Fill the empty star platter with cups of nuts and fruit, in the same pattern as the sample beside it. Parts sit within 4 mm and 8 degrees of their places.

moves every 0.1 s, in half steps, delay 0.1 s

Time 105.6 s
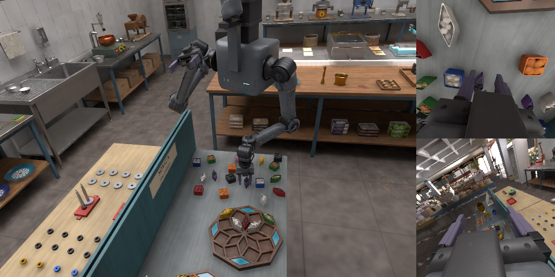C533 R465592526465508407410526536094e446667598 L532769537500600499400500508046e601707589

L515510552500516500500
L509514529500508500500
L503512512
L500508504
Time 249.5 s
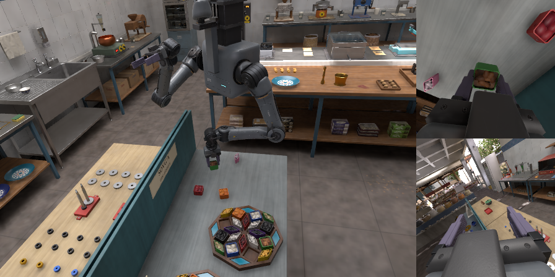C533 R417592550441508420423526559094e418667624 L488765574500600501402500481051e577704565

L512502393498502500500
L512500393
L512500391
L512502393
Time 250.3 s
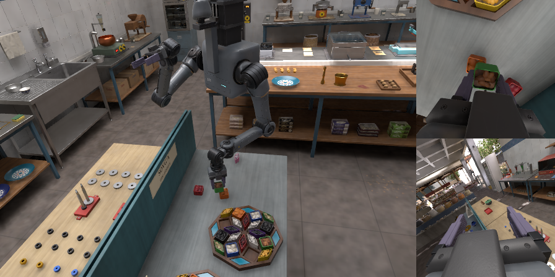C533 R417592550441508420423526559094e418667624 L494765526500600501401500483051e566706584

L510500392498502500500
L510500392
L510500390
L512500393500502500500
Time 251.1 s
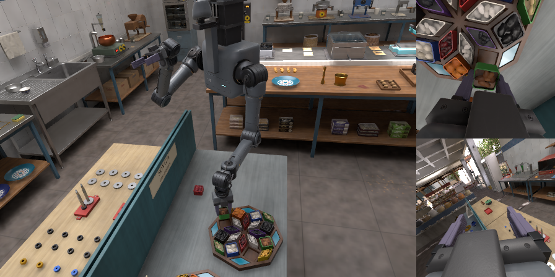C533 R417592550441508420423526559094e418667624 L499765481500600501401500485051e543709561

L502504486
hold
hold
hold
L502514500500502500500
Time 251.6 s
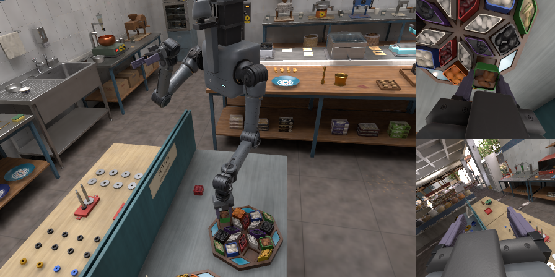C533 R417592550441508420423526559094e418667624 L499766478500600500401500485051e541708558

L502530498
L502538498
L500538498
L500532498
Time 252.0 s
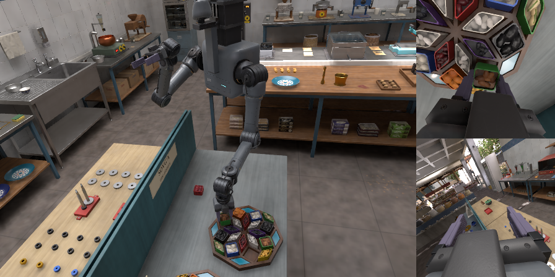C533 R417592550441508420423526559094e418667624 L499771478500600500401500486051e541708557

L500526500
L500516500
L500510496498500500510
L500504496498500500505
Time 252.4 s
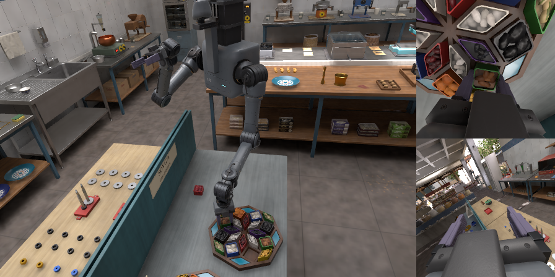C533 R417592550441508420423526559094e418667624 L499777478500600501401500486051e541708557

hold
hold
L500500500
hold
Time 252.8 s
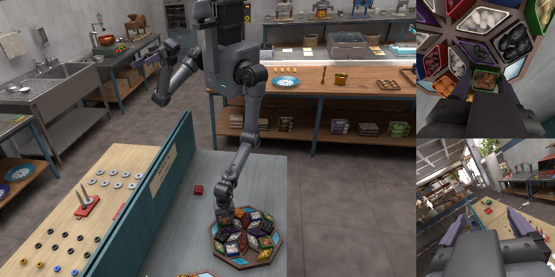C533 R417592550441508420423526559094e418667624 L499778477500600500401500486061e541708556

L500498500
L500490500
L500482500
L500474502
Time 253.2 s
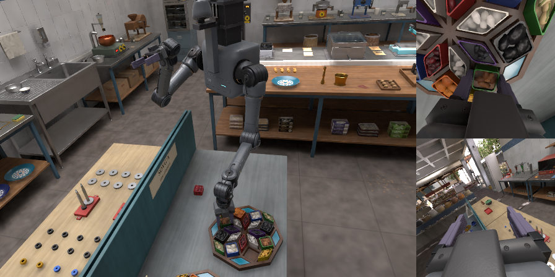C533 R417592550441508420423526559094e418667624 L499778477500600500401500486056e541708557

L500468502500500500510
L501472512
L501482524
L501492548502502500500
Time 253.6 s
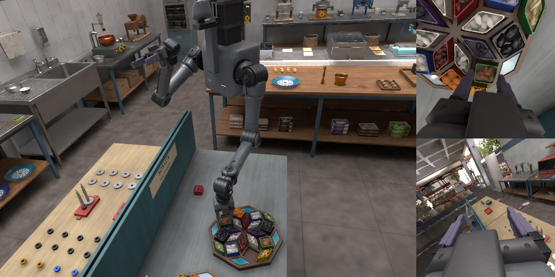C533 R417592550441508420423526559094e418667624 L499771478500600499401500486056e542708558

L500498570
L501502587500502500500
L502502591500502500500
L502500591500502500500
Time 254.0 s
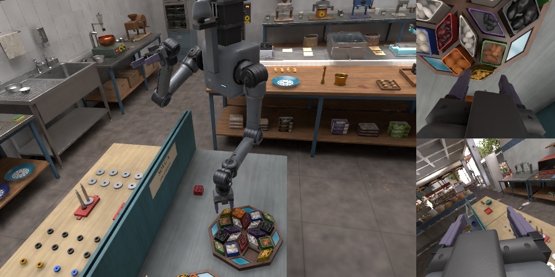C533 R417592550441508420423526559094e418667624 L499770493500600500401500487066e548709569

L502500591500502500500
L502500593
L502502593502502500500
L501504585502504500500
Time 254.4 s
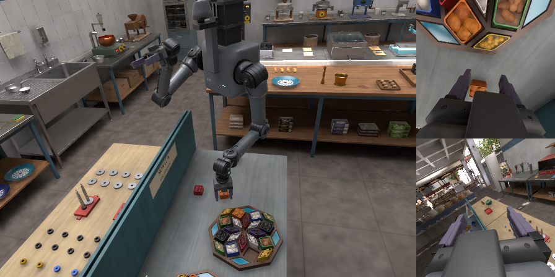C533 R417592550441508420423526559094e418667624 L500770513500600500401500488066e559708582

L500506574
L500510552
L501514530
L501510512500500500500
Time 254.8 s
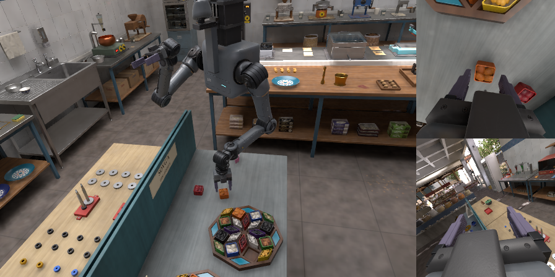C533 R417592550441508420423526559094e418667624 L500771530500600500400500490066e569705588

L500506502
hold
hold
L500500500
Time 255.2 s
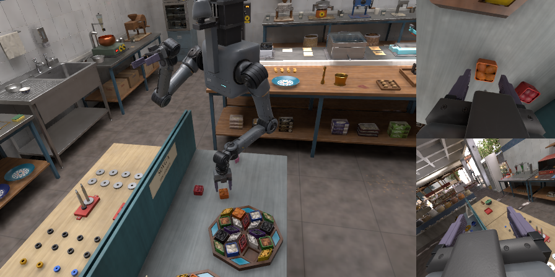C533 R417592550441508420423526559094e418667624 L500773531500600500400500490066e570705588

hold
L500502500
L500514500
L500526500
L500530500
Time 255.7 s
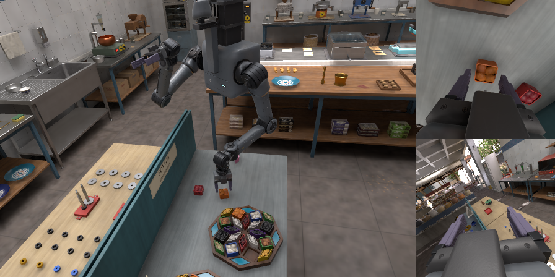C533 R417592550441508420423526559094e418667624 L501775531500600500400500490066e569705588

L500530500
L500522500
L500512500
hold
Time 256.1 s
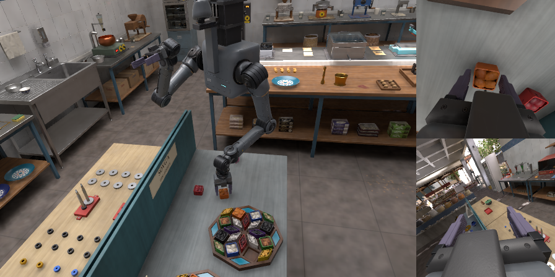C533 R417592550441508420423526559094e418667624 L500780531500600500400500490066e568705588

hold
L500500500500500500481
hold
hold
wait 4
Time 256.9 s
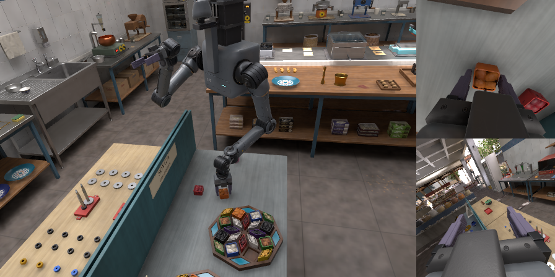C533 R417592550441508420423526559094e418667624 L500781531500600500400500490055e568705588

hold
L500498500
L500492500500500500495
L500482498
L503468488500498500500
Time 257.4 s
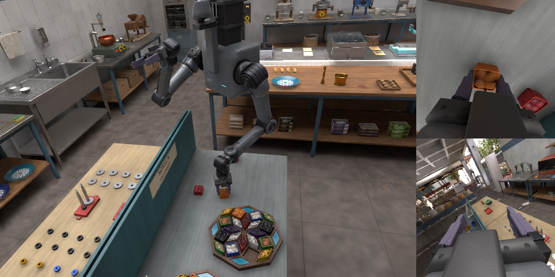C533 R417592550441508420423526559094e418667624 L500780531500600500400500490051e568705588

L507454473500494500500
L514448449500488500500
L518448428500482500500
L521462414500480500500
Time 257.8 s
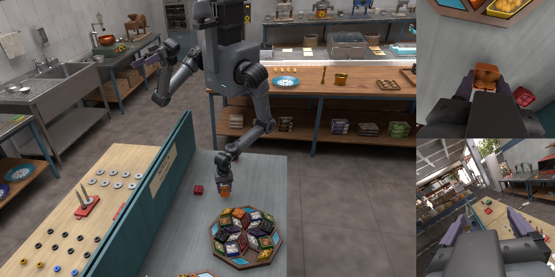C533 R417592550441508420423526559094e418667624 L502771525500600500401500485051e566705588

L524478408500478498500
L524490404500476498500
L525496402498476500500
L524498404498476500500
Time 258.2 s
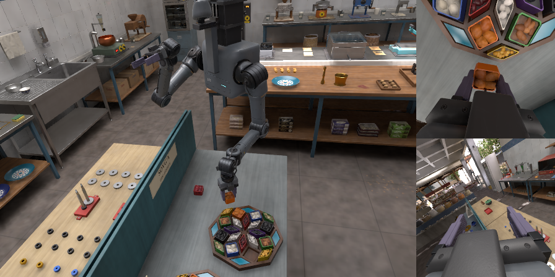C533 R417592550441508420423526559094e418667624 L507765505500600501405500469051e556708581

L526500404498476500500
L526500404500478500500
L524498404500478500500
L524498404498476500500
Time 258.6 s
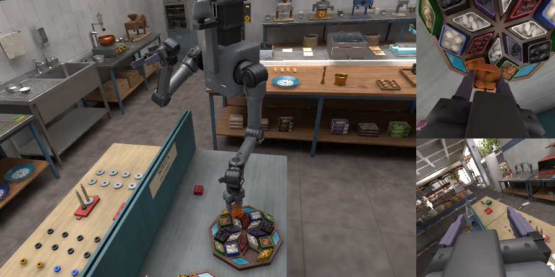C533 R417592550441508420423526559094e418667624 L512765486500600500411500454051e547709567

L524498406498476500500
L524500406500476500500
L524500404500478498500
L526498404498478498500
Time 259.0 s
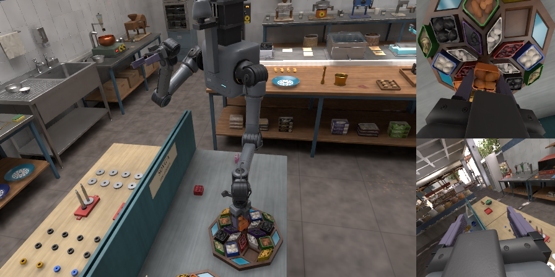C533 R417592550441508420423526559094e418667624 L518765462499600501423500437051e542706549

L526498406498476500500
L524500412498478500500
L519500422498482500500
L514502445500486500500
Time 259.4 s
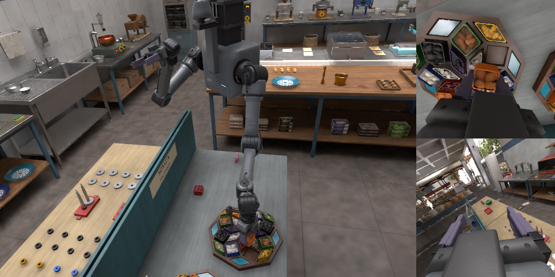C533 R417592550441508420423526559094e418667624 L524765441500600500435500424051e538698529

L509504471500492500500e503478468
L503504488
hold
hold
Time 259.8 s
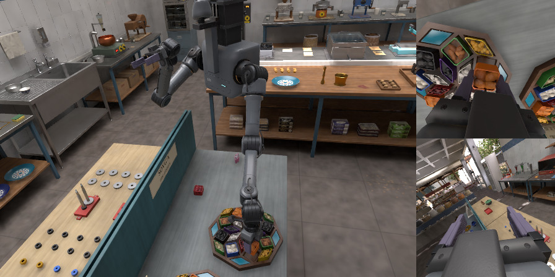C533 R417592550441508420423526559094e418667624 L526766433500600500440500420051e538692521

hold
hold
L500514502500498500500
L498528502
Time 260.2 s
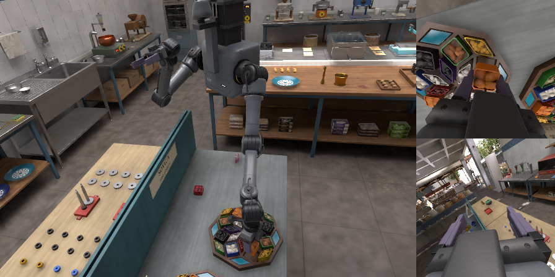C533 R417592550441508420423526559094e418667624 L526766433500600500440500420051e538692521

L498536502
L500538500
L502534500
L500526500
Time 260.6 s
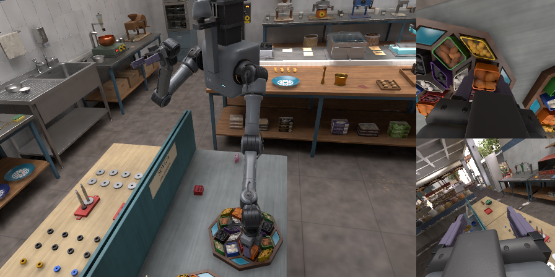C533 R417592550441508420423526559094e418667624 L526774434500600500441500419051e537691519

L498516500
L500510500500500500510
L500504500500500500505
L500500500
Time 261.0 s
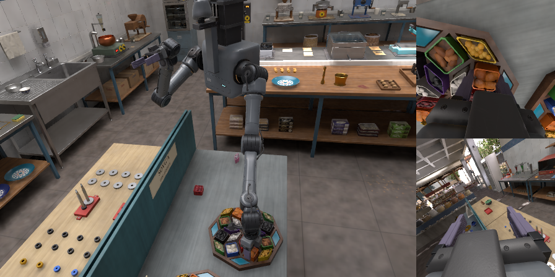C533 R417592550441508420423526559094e418667624 L526778433500600500441500419051e537689517

hold
hold
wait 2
L500494500
L500484500
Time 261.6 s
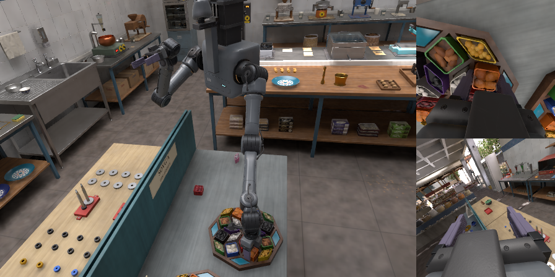C533 R417592550441508420423526559094e418667624 L526778433500600500441500419056e537689517

L502466500
L506452499500500500515
L521442494
L538438488
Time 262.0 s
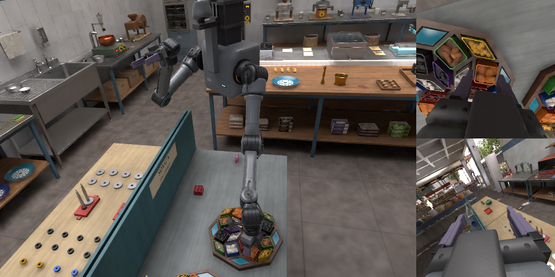C533 R417592550441508420423526559094e418667624 L526772433500600500441500419056e538692520

L554438484
L566444481
L571458479
L571474479
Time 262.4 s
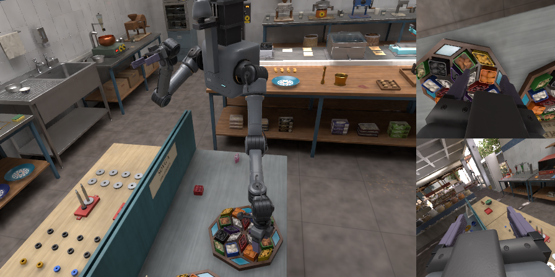C533 R417592550441508420423526559094e418667624 L537757430500600500441500419071e543692520

L570482481
L568484481
L562486483
L552490485
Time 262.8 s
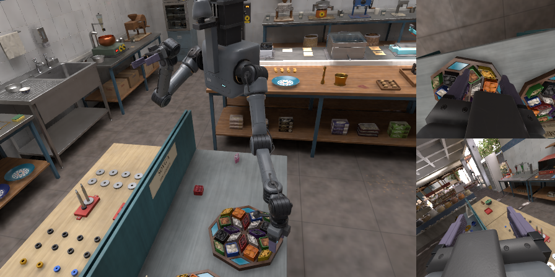C533 R417592550441508420423526559094e418667624 L553752426500600500441500419071e549689516

L533494490
L517498496
hold
L500500500
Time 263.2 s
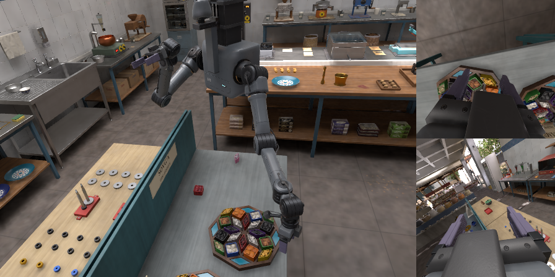C533 R417592550441508420423526559094e418667624 L561751423500600500441500419071e552687513

L500500500
hold
hold
hold
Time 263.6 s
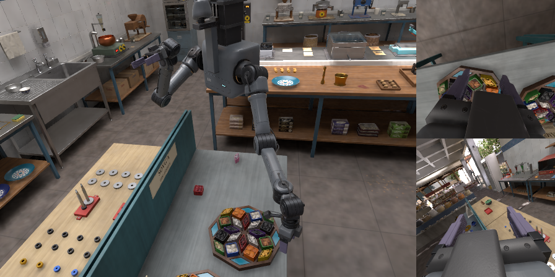C533 R417592550441508420423526559094e418667624 L561751423500600500441500419071e552687513

hold
hold
hold
hold
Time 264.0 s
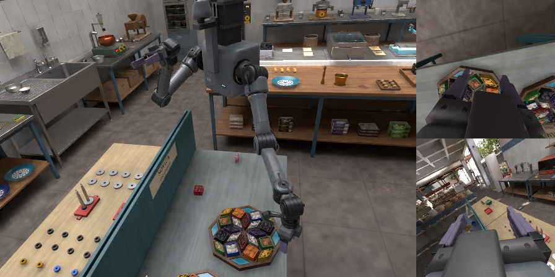C533 R417592550441508420423526559094e418667624 L561751423500600500441500419071e552687513

done
